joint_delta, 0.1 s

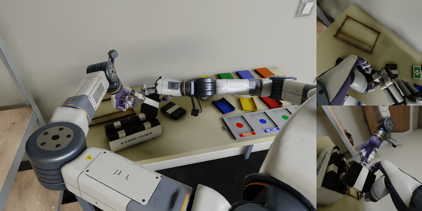R joints 53 41 -64 110 12 -29 26, 631 -44 148, 72 21 -66, 35 71 61, 68, tips 15 4 124, 24 87 125, 6 88 125, -10 43 56, -22 42 51. L joints 96 27 -97 73 109 -62 81, 635 23 163, -35 -71 -61, -72 -21 66, 41, tips 15 -19 125, 24 -74 126, 6 -75 125, -10 -40 66, -22 -39 59. Torso joints 682. Base. Camera 69 378 671, 60 -49 -63, -65 -76 -3

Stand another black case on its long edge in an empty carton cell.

R500500500500501501500485t501515500i499491500m500493499r500500500l501499501 L490499499519487524511491t500495500i500506500m500505500r500500500l501500499 B500500500
